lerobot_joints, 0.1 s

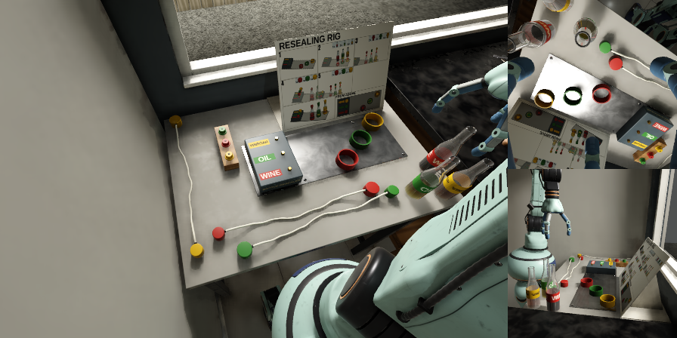R joints 58 8 105 5 65 -150, 235 -355 305, 0 0 -100, 0 100 0, 124, tips 0 -70 147, 60 35 147, -60 35 147. Torso joints 311. Base. Head -17 59. Camera 34 191 698, 49 -15 -86, -29 -96 0
{"j1.pos": 57.8, "j2.pos": 7.6, "j3.pos": 105.0, "j4.pos": 4.9, "j5.pos": 64.8, "j6.pos": -149.8, "grip.pos": 87, "thumb_x.pos": 0.0, "thumb_y.pos": -69.9, "thumb_z.pos": 146.7, "index_x.pos": 60.4, "index_y.pos": 34.8, "index_z.pos": 146.9, "middle_x.pos": -60.5, "middle_y.pos": 34.8, "middle_z.pos": 146.9, "t1.pos": 310.8, "forward.pos": 0.0, "left.pos": 0.0, "turn_left.pos": 0.0, "pan.pos": -16.6, "tilt.pos": 58.9}

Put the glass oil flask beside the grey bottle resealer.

{"j1.pos": 59.9, "j2.pos": 11.1, "j3.pos": 108.3, "j4.pos": 5.2, "j5.pos": 58.1, "j6.pos": -152.6, "grip.pos": 75, "thumb_x.pos": 0.0, "thumb_y.pos": -63.9, "thumb_z.pos": 146.7, "index_x.pos": 50.5, "index_y.pos": 29.8, "index_z.pos": 146.9, "middle_x.pos": -50.5, "middle_y.pos": 29.8, "middle_z.pos": 146.9, "t1.pos": 310.8, "forward.pos": 0.0, "left.pos": 0.0, "turn_left.pos": 0.0, "pan.pos": -16.6, "tilt.pos": 58.9}
